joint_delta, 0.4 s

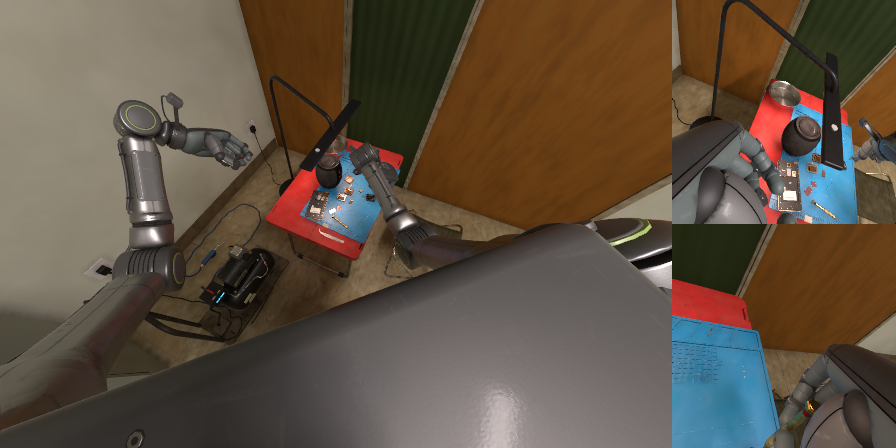R joints 26 10 80 -25 -101 82, 653 -405 75, 1 2 -100, 11 -99 -2, 0, tips 21 43 128, 22 64 130, 8 54 74, -12 52 66, -26 50 60. L joints 45 10 85 58 -103 35, 662 51 340, -54 -60 -59, -84 38 38, 10, tips 21 -36 128, 21 -76 130, 7 -52 88, -12 -48 79, -25 -47 71. Torso joints 531. Camera 120 -23 804, 49 -18 -85, -33 -94 0

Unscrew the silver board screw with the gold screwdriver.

R562501395499406686500t502510495i502490494m500499501r501500500l501500500 L500500501501500501501t500500500i500500500m500500500r500500500l500500500
